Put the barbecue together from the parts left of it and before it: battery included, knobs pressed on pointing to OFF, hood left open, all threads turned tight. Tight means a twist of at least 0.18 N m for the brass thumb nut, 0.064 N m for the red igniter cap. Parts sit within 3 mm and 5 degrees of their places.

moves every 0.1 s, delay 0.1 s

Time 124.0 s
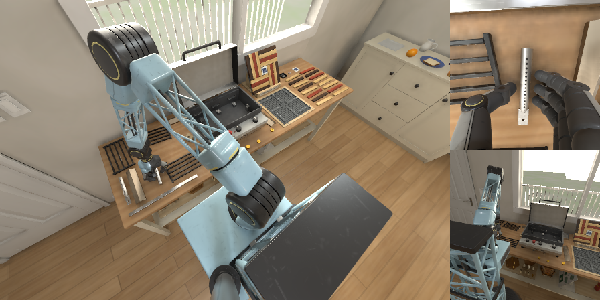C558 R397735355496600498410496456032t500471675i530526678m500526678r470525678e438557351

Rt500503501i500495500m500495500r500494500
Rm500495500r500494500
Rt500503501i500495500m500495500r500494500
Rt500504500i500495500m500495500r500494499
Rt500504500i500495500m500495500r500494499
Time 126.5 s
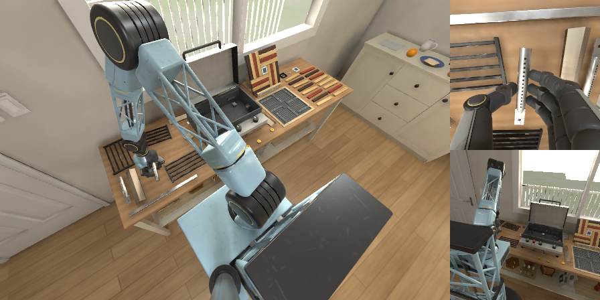C558 R397720355495600498411495456017t500474675i530515678m500514678r470513678e448547350

R502487503
R505472505
R508457508500499501500
R510451509
R514449514499499501500
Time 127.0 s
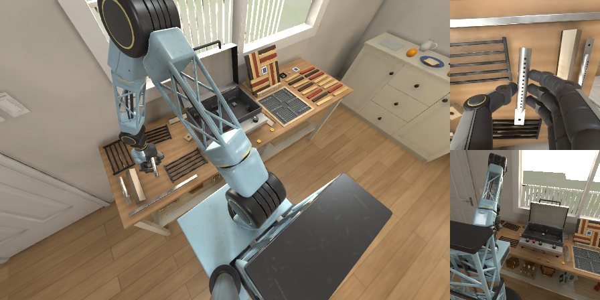C558 R400705357494600498411494455017t500474675i530515678m500514678r470513678e461536349

R519452519
R526460526499498500500
R531469532499498500500
R535481537499498501500
R538490539
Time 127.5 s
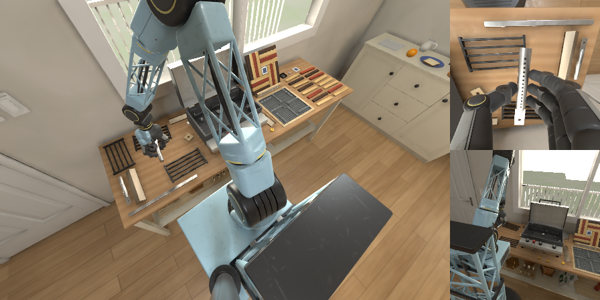C558 R414686371493600497412492452017t500474675i530515678m500514678r470513678e485525351

R539496540499498501500
R539499540499498501500
R539500541499498501500
R539500541
R539500540500499501500
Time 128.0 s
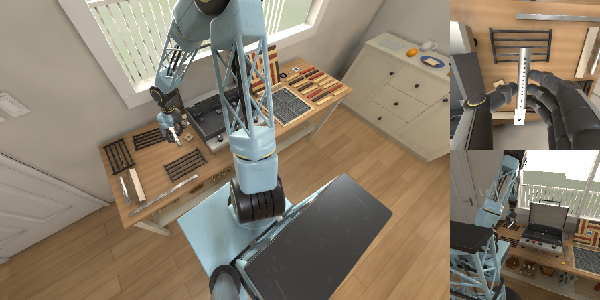C558 R434685392491599495414489450017t500474675i530515678m500514678r470513678e503526359

R539500539500498501500
R540500540499498501500
R539500540499498501500
R539500540499498501500
R539501540500498501500
